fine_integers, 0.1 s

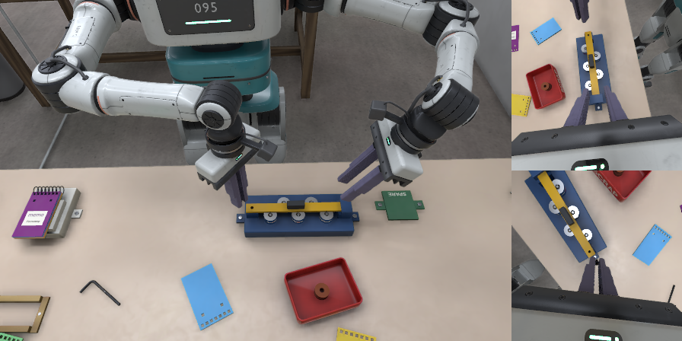R 472 51 109, 6 3 -100, 76 -65 2, 9. L 466 281 125, -1 -46 -89, -100 3 0, 34. Base. Camera 851 111 730, -59 -3 -81, 2 100 -5
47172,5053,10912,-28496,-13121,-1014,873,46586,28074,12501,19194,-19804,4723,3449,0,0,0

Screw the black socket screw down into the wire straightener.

46625,7158,9915,-28019,-14263,-223,35,46481,30281,12596,19143,-19754,4806,3449,-9,-8,0
